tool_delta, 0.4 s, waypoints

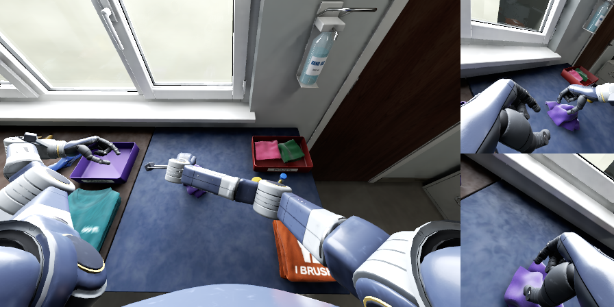R -213 660 380, -15 99 3, 0 -3 100, 24, tips 15 20 124, 15 74 126, 7 43 74, -10 40 66, -21 39 59. L -453 522 355, 78 55 -31, -37 0 -93, 19, tips 15 -23 124, 15 -71 126, 6 -43 74, -10 -40 66, -21 -39 60. Base. Head 0 54. Camera 754, 0 81 58, 100 0 0

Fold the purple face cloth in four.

R489502574500497500500t500500500i500500500m500500500r500500500l500500500 L500500500t500500500i501500500m500500500r500500500l500500499 B500500500
